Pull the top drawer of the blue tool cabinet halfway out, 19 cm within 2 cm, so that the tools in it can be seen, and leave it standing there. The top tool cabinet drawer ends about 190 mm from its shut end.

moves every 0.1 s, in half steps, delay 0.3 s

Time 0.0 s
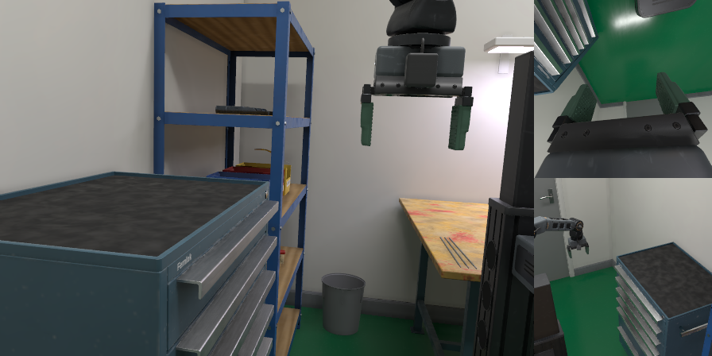C508 R544507385500600501598500479094e622433405

hold
R496506507499500504500
R490516518500500510500
R485528531499500520500
R478538542500500527500
R473544553501500531500
R468548560502500535500
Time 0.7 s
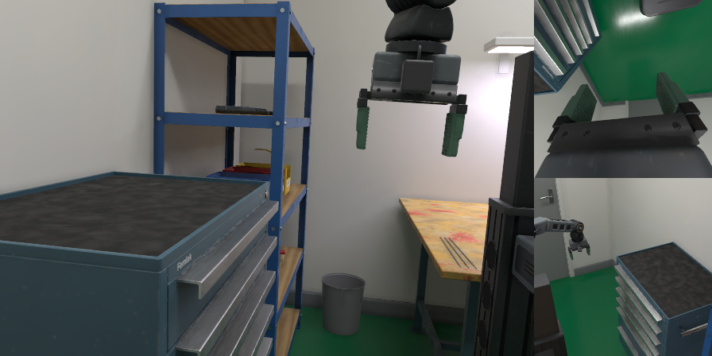C508 R542509387495600500598505479094e623433405

R467550564504500538500
R469550565504500538500
R468550567506498536500
R468548569506498536500
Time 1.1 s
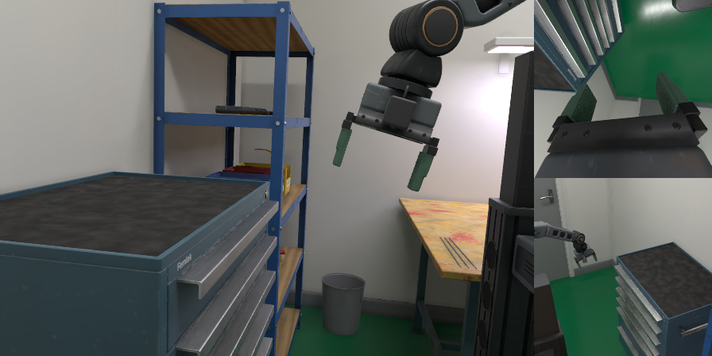C508 R536519399471596501594529480094e625432408

R468546569506500536500
R468546569506500536500
R468544567507498534500
R468540571507498534470
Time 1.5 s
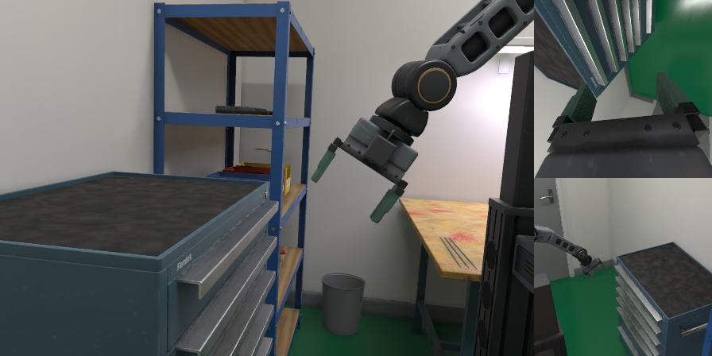C508 R529530413446584503583554482094e622433410

R468538571507500534500
R470538567507500534500
R470536567508500537500
R471534565508500539500
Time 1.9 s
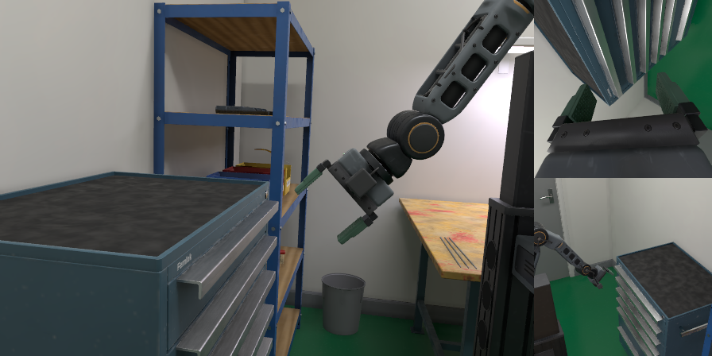C508 R522540428426568506566573486094e610437415

R474530562506500536500
R476528558506500536500
R477524554508502537500
R478522550508502537500
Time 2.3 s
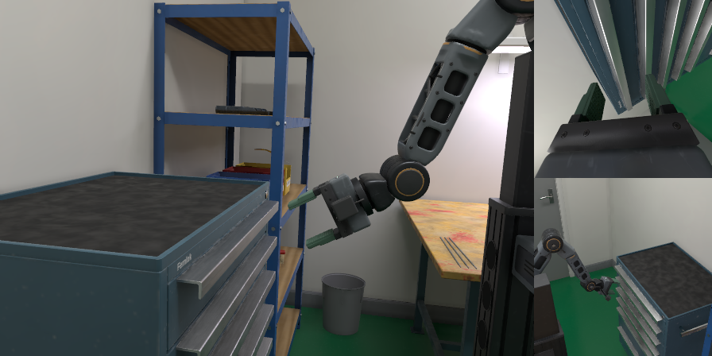C508 R516547442411545508544589490064e596446424

R481518547508500535500
R485516540507500530500
R489512530506500526500
R491508521506500520500
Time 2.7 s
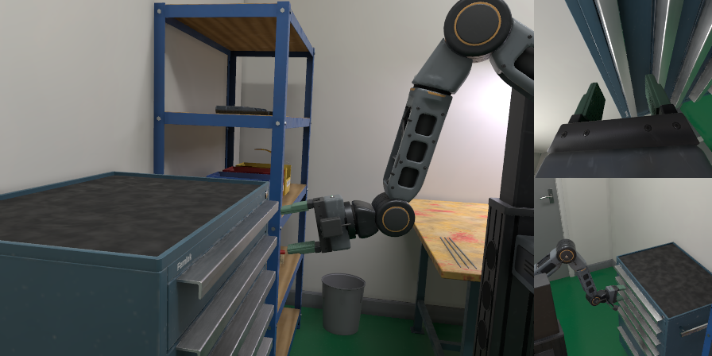C508 R511552453402519510518598495064e584460435

R495504513504500511500
hold
hold
R496500499
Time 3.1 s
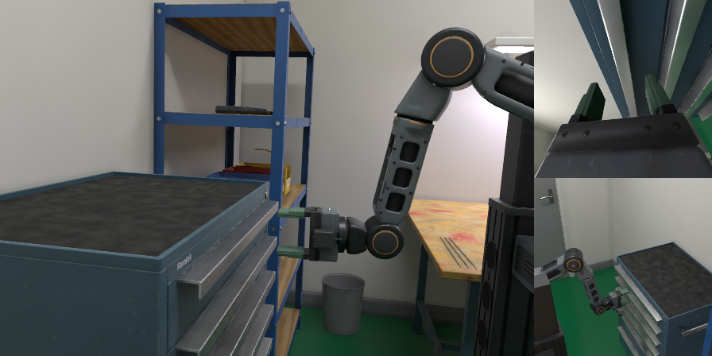C508 R508554459401501510501600500064e579472442

R479500501
R462502504
R450504505
R445504506
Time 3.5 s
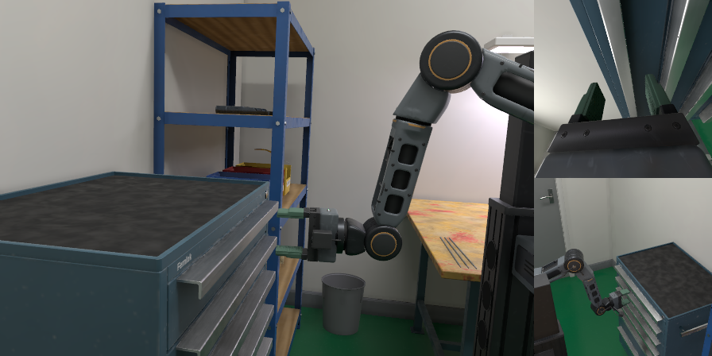C508 R508554460401500510500600500064e579473443

R450500505
R460500503500502500486
R475500502
R485500501
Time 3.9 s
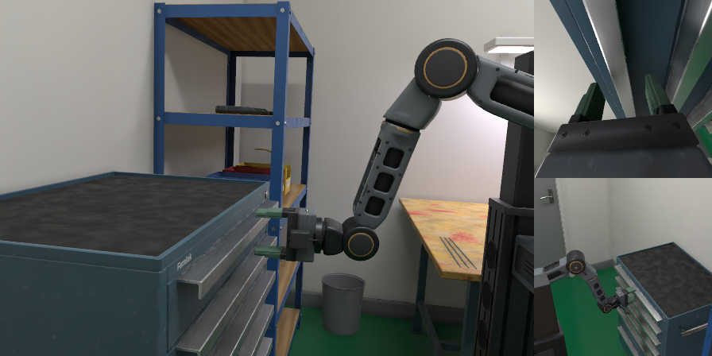C508 R496555461401500510500600500064e576477441

hold
R498500500
R500500500500500500460
R500500500500500500460
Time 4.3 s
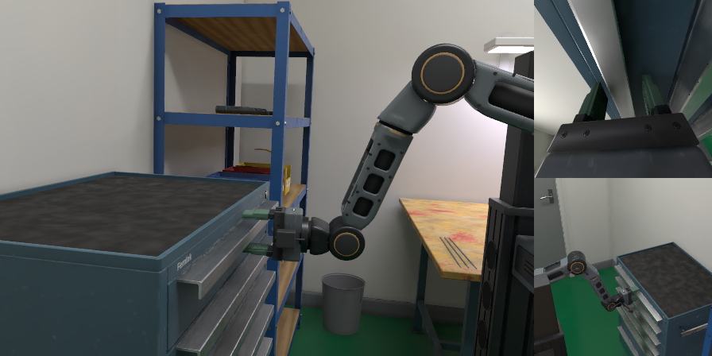C508 R491555461401500511500600500051e575479440

R500500500500500500460
hold
hold
hold
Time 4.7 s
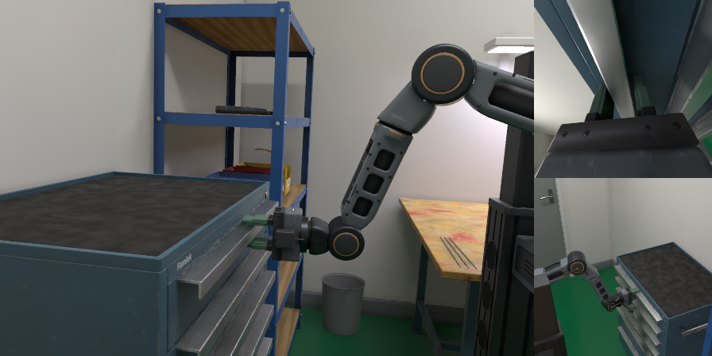C508 R491555461401500511500600500028e575479440

hold
R507500497
R517500496
R537500492
R558500489
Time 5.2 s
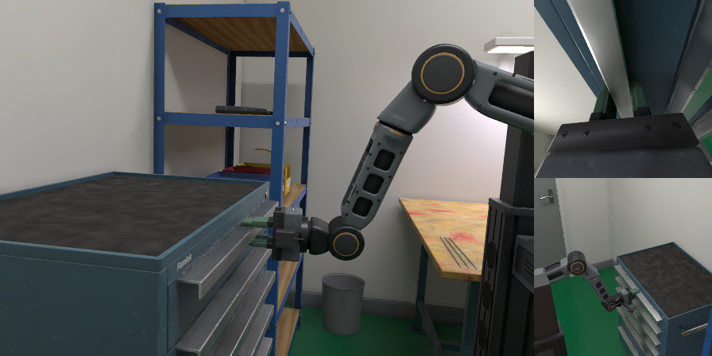C508 R491555461401500511500600500024e575479440

R584500484
R594502483
R598502483
R601502482
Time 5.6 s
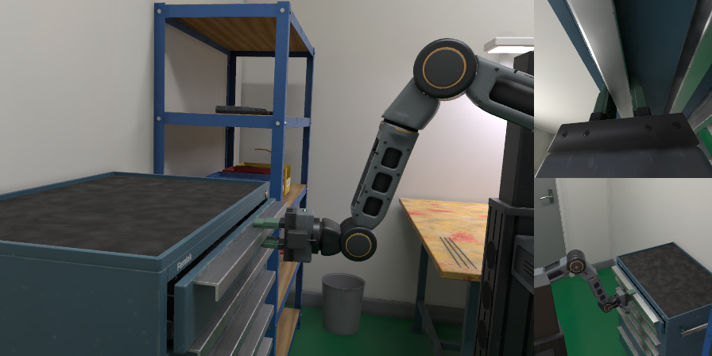C508 R499555460401500511500600500024e576477440

R600502484
R591502486
R576502489
R563502492
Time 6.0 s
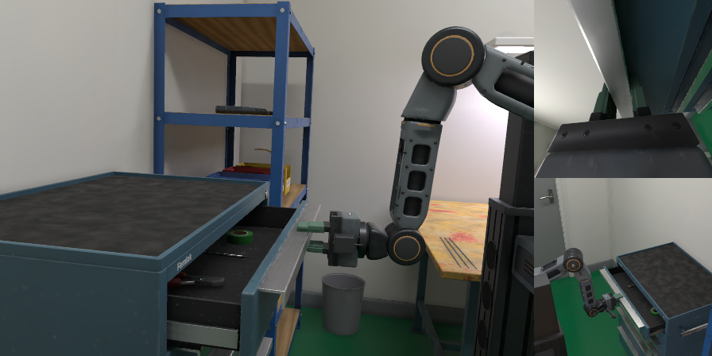C508 R520555455401500511500600500024e580471443

R544502496
R529502498
R516502502
hold
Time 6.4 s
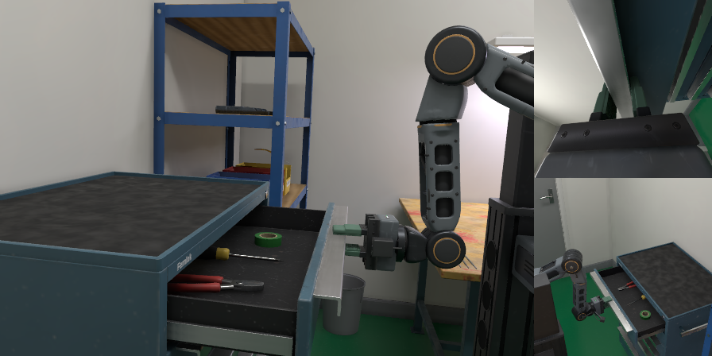C508 R535555452401500511500600500024e583470447

R505502505
hold
R500500500500500500500
hold
hold
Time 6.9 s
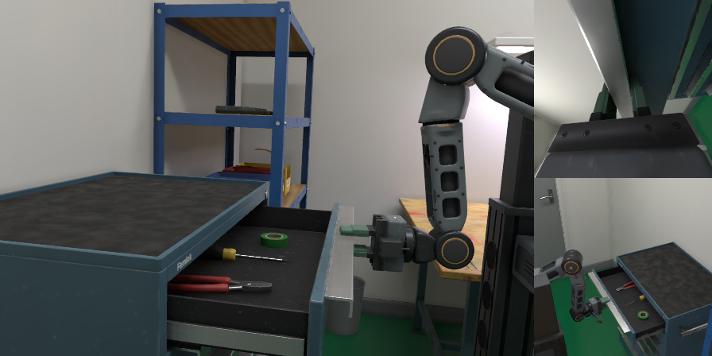C508 R538555451401500511500600500024e584470448

R502500502
R502500502500500500514
hold
hold
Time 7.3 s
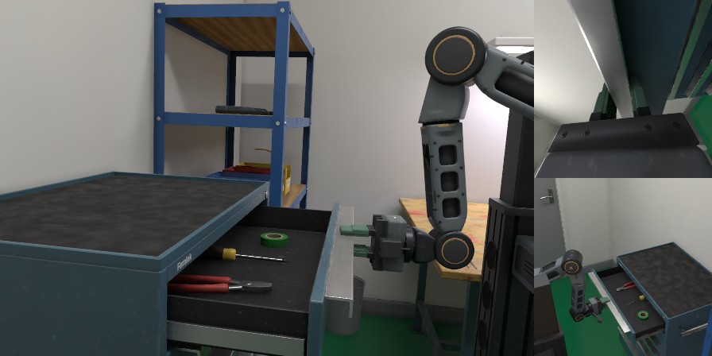C508 R538555451401500511500600500024e584470448

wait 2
R500500500
R500500500500500500540
R510500500500500500540
R526502502500500500540
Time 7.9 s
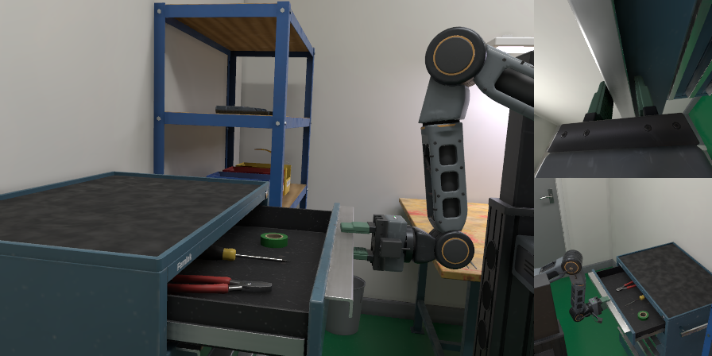C508 R538555452401500511500600500038e584470448

R544502504500500500538
R557500503
R560500499
R558500499
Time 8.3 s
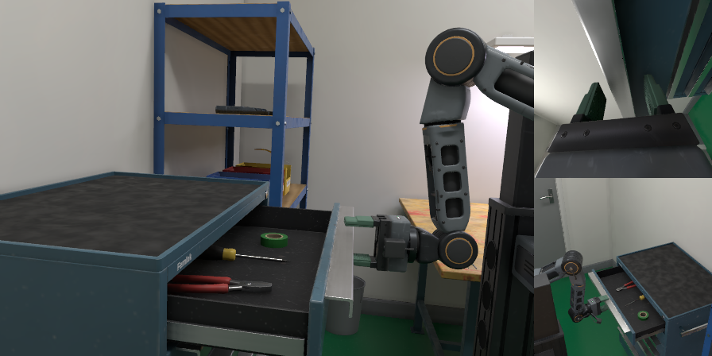C508 R540555452401500511500600500065e585471450

R548500499
R535500500
R517500498
R504500499
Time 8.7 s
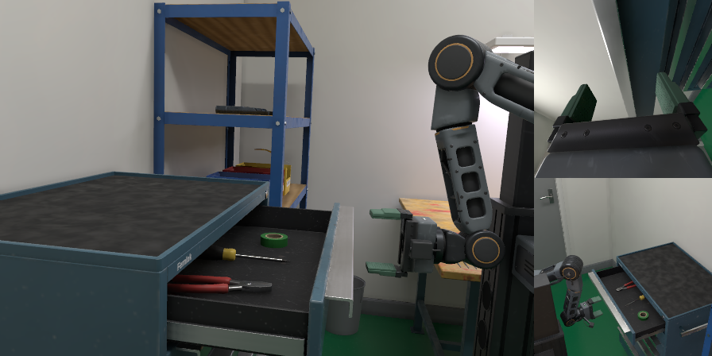C508 R553555452401500511500600500094e590472458

hold
hold
hold
hold
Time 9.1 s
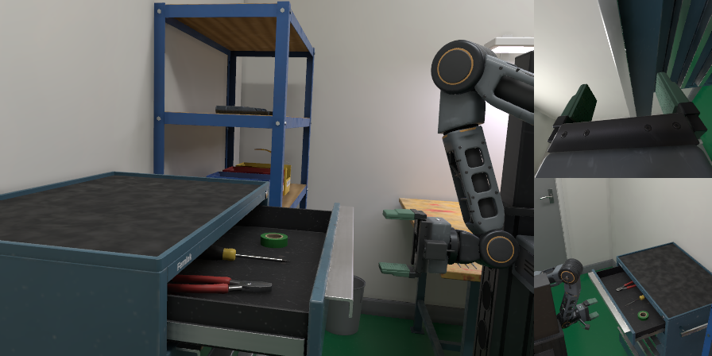C508 R558555452401500511500600500094e593473461

hold
hold
hold
hold
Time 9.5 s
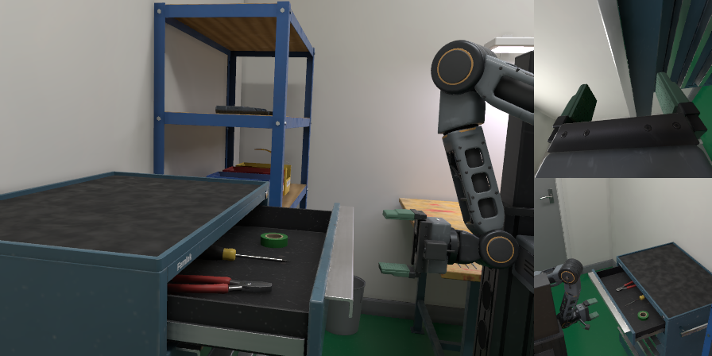C508 R558555452401500511500600500094e593473461

hold
hold
hold
hold
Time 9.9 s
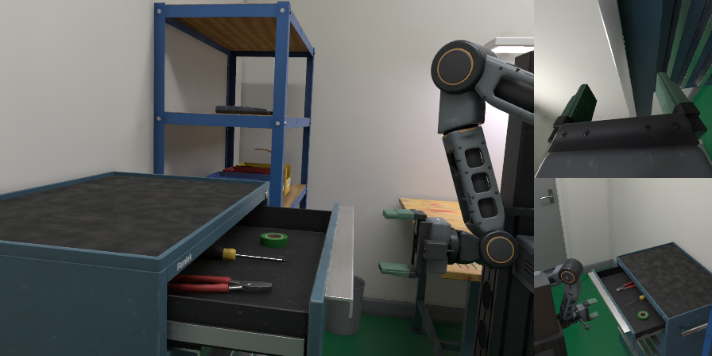C508 R558555452401500511500600500094e593473461

done
